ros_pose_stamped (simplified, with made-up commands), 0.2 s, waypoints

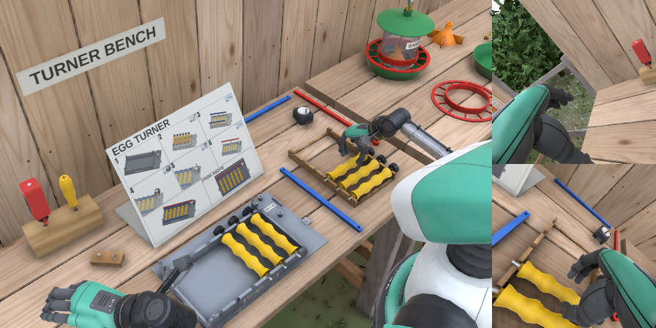R 366 -581 68, -1 0 -100, 94 -34 0, 37, tips 15 21 124, 24 72 126, 6 72 126, -10 40 66, -22 39 60. L 536 303 321, 42 8 -90, -89 -15 -43, 96, tips 15 12 123, 21 -106 124, 4 -106 125, -13 -107 122, -28 -104 102. Base. Camera 81 558 1123, 36 -62 -70, -86 -51 1
right_pose: {position: {x: 0.3657, y: -0.5812, z: 0.0677}, orientation: {x: -0.817, y: -0.576, z: 0.003, w: 0.000}}
right_gripper: {position: 0.0365}
right_thumb: {thumb_x: 0.0147, thumb_y: 0.0209, thumb_z: 0.1239}
right_index: {index_x: 0.0237, index_y: 0.0724, index_z: 0.1256}
right_middle: {middle_x: 0.0064, middle_y: 0.0724, middle_z: 0.1257}
right_ring: {ring_x: -0.0097, ring_y: 0.0400, ring_z: 0.0657}
right_little: {little_x: -0.0217, little_y: 0.0395, little_z: 0.0595}
left_pose: {position: {x: 0.5362, y: 0.3033, z: 0.3213}, orientation: {x: -0.747, y: 0.627, z: -0.139, w: 0.172}}
left_gripper: {position: 0.0960}
left_thumb: {thumb_x: 0.0151, thumb_y: 0.0120, thumb_z: 0.1231}
left_index: {index_x: 0.0211, index_y: -0.1057, index_z: 0.1242}
left_middle: {middle_x: 0.0040, middle_y: -0.1062, middle_z: 0.1253}
left_ring: {ring_x: -0.0125, ring_y: -0.1069, ring_z: 0.1215}
left_little: {little_x: -0.0281, little_y: -0.1044, little_z: 0.1022}
base: {forward: 0.0000, left: 0.0000, turn_left: 0.000}

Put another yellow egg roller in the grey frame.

right_pose: {position: {x: 0.3705, y: -0.5796, z: 0.0484}, orientation: {x: -0.817, y: -0.576, z: 0.003, w: 0.001}}
right_gripper: {position: 0.0368}
right_thumb: {thumb_x: 0.0146, thumb_y: 0.0208, thumb_z: 0.1238}
right_index: {index_x: 0.0237, index_y: 0.0725, index_z: 0.1256}
right_ring: {ring_x: -0.0097, ring_y: 0.0400, ring_z: 0.0658}
right_little: {little_x: -0.0214, little_y: 0.0396, little_z: 0.0589}
left_pose: {position: {x: 0.5361, y: 0.3025, z: 0.3212}, orientation: {x: -0.748, y: 0.627, z: -0.136, w: 0.168}}
left_thumb: {thumb_x: 0.0150, thumb_y: 0.0120, thumb_z: 0.1231}
base: {forward: 0.0004, left: -0.0004, turn_left: 0.000}
